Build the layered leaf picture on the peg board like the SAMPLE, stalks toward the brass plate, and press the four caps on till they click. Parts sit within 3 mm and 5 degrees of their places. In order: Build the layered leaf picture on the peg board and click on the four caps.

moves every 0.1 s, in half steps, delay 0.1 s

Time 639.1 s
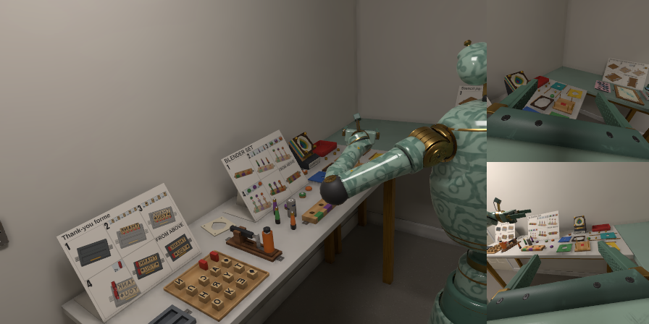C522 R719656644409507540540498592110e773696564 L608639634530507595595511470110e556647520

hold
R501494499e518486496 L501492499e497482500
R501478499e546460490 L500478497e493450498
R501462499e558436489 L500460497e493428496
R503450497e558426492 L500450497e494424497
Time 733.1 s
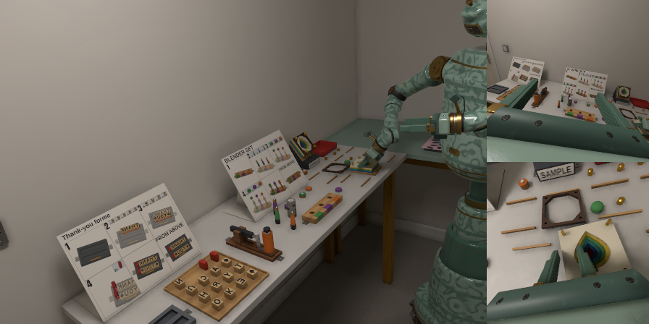C522 R624706695449578537559500581032e682630732 L616609544412507546547511588110e719606471

R499464501500500500497
R484450504
R464448509499502499497
R436464514496506496497
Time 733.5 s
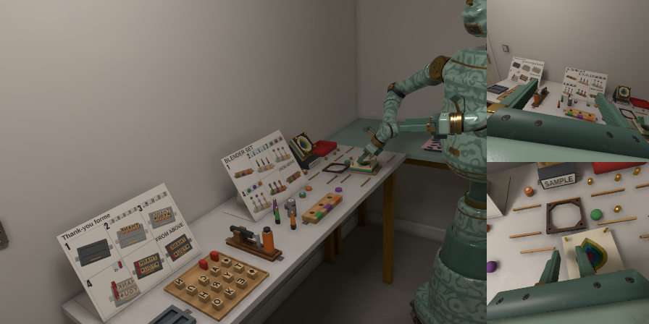C522 R622698695449578537559500581028e681627733 L616609544412507546547511588110e719606471

R413486519494508494497
R403500520494506494497
R406504520496506496497
R419518519497506497497
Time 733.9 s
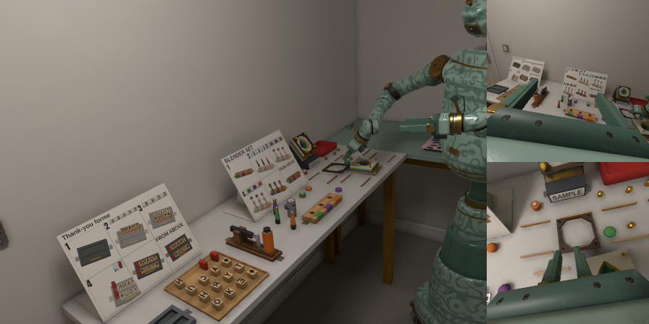C522 R604696699454581536563500578022e676627731 L616609544412507546547511588110e719606471

R437532518497504497497
R461538515497502500497
R481534509499500501497
R496522504
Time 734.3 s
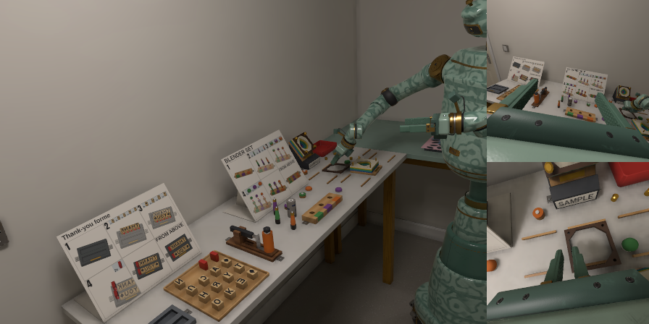C522 R592702703457583536565501576016e670631725 L616609544412507546547511588110e719606471

hold
hold
hold
R496508504
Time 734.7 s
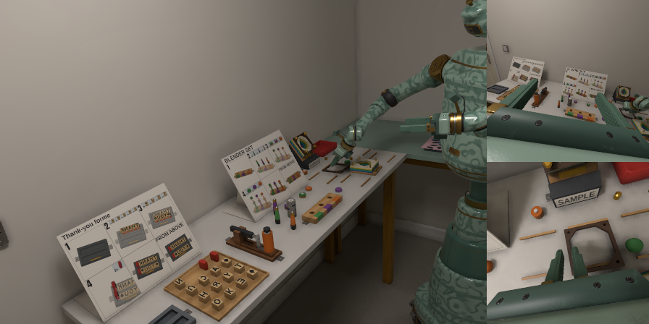C522 R592704703456582536565501576016e669632724 L616609544412507546547511588110e719606471

R490514510
R488518511
R490518510
R493518507
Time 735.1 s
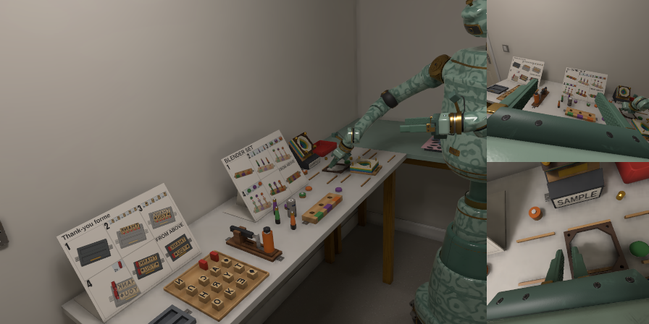C522 R590708705456582536565501576016e669633723 L616609544412507546547511588110e719606471

R496518504
R499520501
R501522501
R501516499
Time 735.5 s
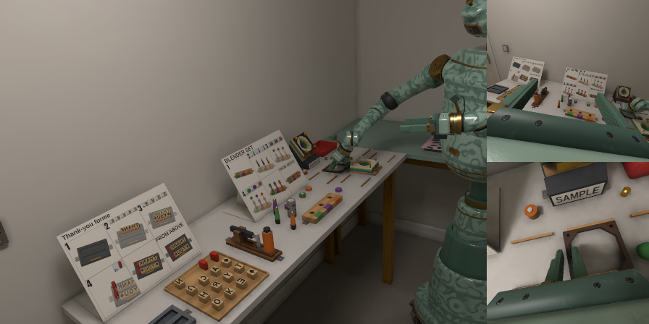C522 R589712705456582536565501576016e668635721 L616609544412507546547511588110e719606471

hold
hold
R501500501500500500496
hold
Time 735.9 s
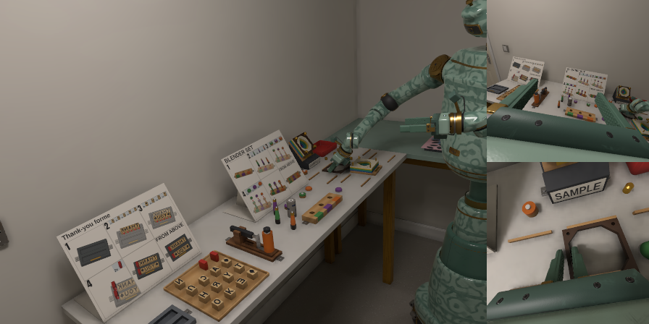C522 R589713705456582536565501576016e668636720 L616609544412507546547511588110e719606471

R501500501500500500496
R500498500500500500497
R500498500500500500497
hold
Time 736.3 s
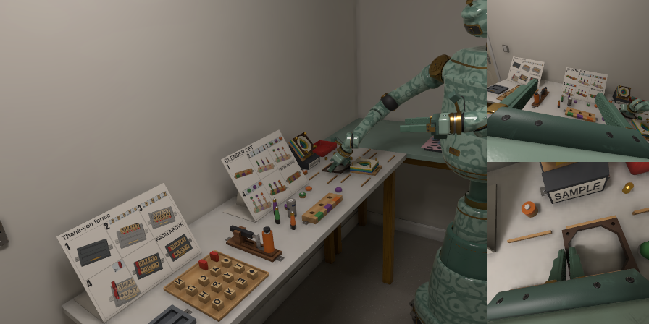C522 R589714705456582536565501576006e668636720 L616609544412507546547511588110e719606471

R500500500500500500497
hold
R501498499
hold
R504498499
R506498497
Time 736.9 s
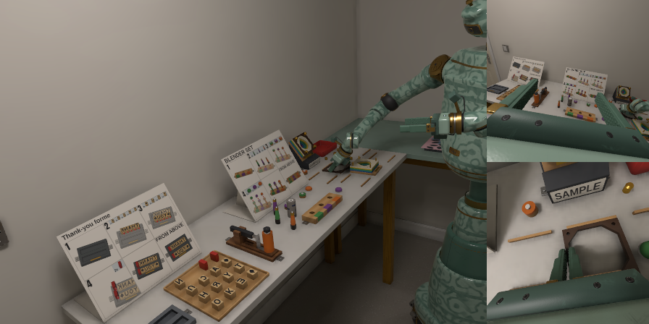C522 R589713705456582536565501576006e668636720 L616609544412507546547511588110e719606471

hold
R501498499
hold
hold
R500482500
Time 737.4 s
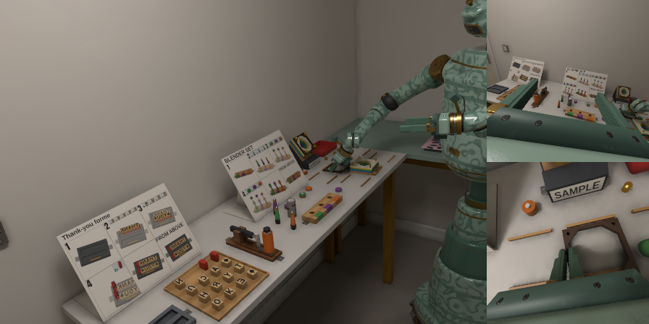C522 R589713705456582536565501576006e668636720 L616609544412507546547511588110e719606471

R501460501
R501438501e501466524
R509428497
R533436485501498501500
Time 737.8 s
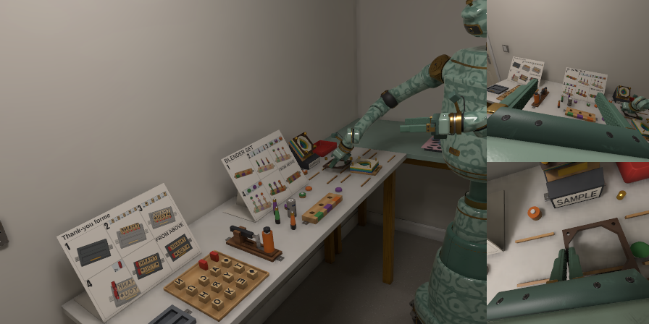C522 R590706705456582536565501576006e669632723 L616609544412507546547511588110e719606471

R561454475503496503500
R581478467503494503500
R591498463503494503500
R597506460503494503500
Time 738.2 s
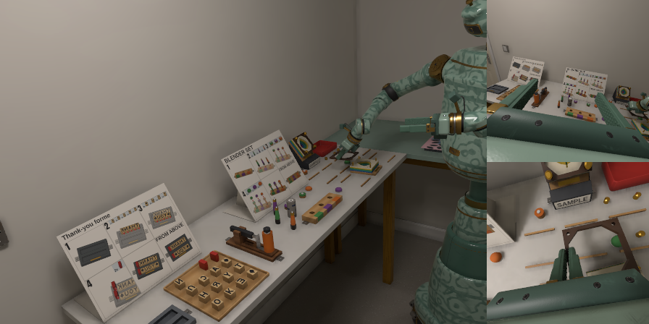C522 R601695700453581536562501578006e674626730 L616609544412507546547511588110e719606471

R597508460503494503500
R590506464503494503500
R579506467503496503500
R561504475503496503500
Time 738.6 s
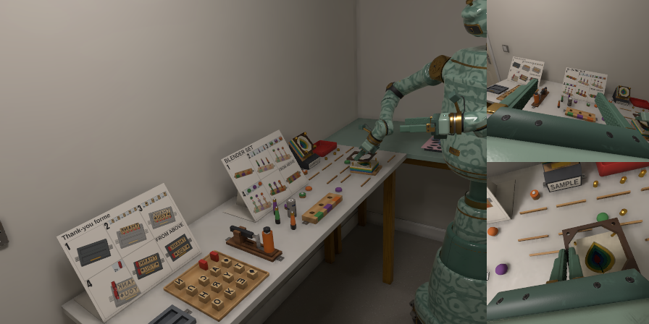C522 R621696692450579535559502581006e680627733 L616609544412507546547511588110e719606471

R543504481
R524502491
hold
hold
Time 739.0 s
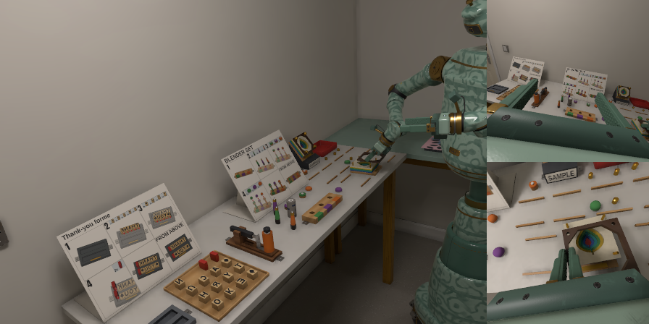C522 R631697688448578535557502582006e683629733 L616609544412507546547511588110e719605471

hold
R488502508
R477504516
R470504520
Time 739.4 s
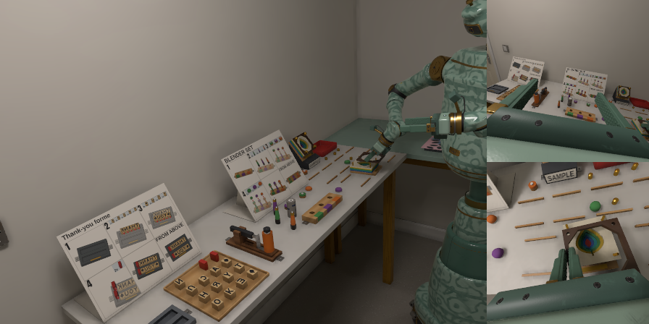C522 R629698689448578535557501582006e682629733 L616609544412507546547511588110e719605471

R471504519
R478504515
R484504512
R493506507
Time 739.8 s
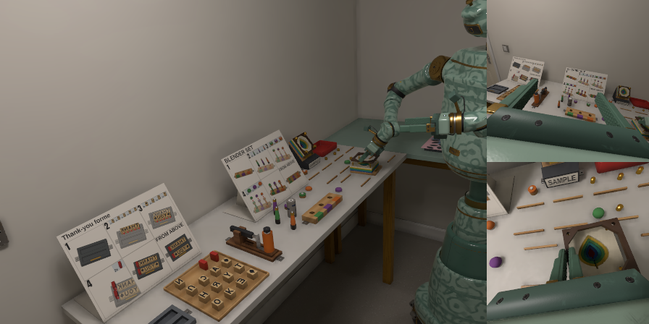C522 R624699693448578535557501582006e681627733 L616609544412507546547511588110e719605471

R499510501
R501512499
R500512500
R500518500
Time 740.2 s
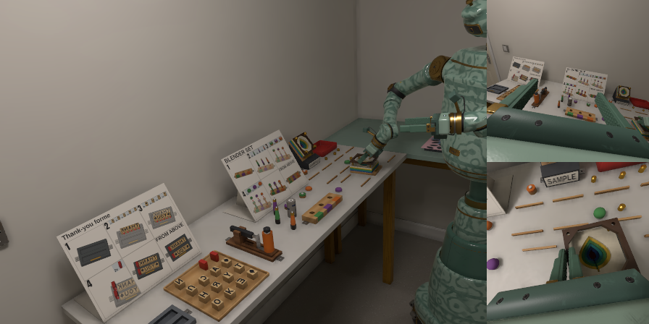C522 R623701693448578535557501582006e681628733 L616609544412507546547511588110e719605471

R501522501
R501518501
R500510500500500500509
R500504500
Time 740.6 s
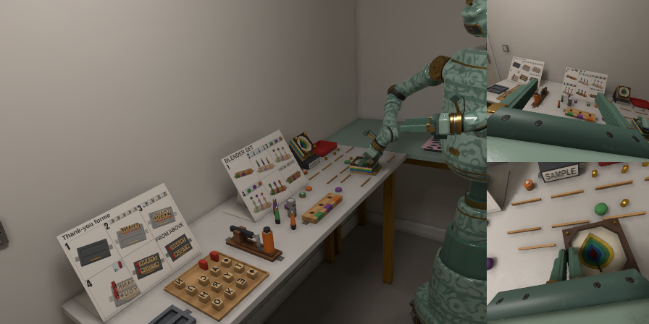C522 R623705693448578535557501582009e681630732 L616609544412507546547511588110e719605471

hold
R500500500
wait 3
R501480501
R500462506500500500515
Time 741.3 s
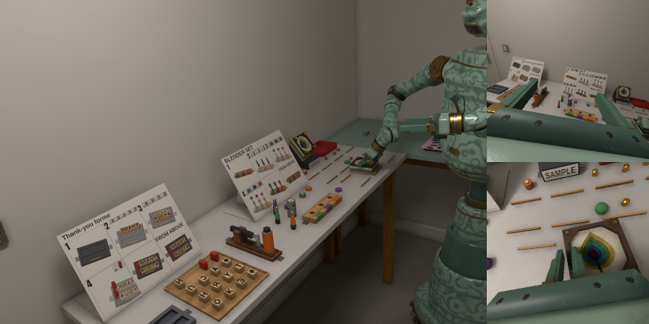C522 R623705693448578535557501582015e681630731 L616609544412507546547511588110e719605471

R487452527503502503500
R475456552504504504500
R463474577504504504500
R455490592504504507500
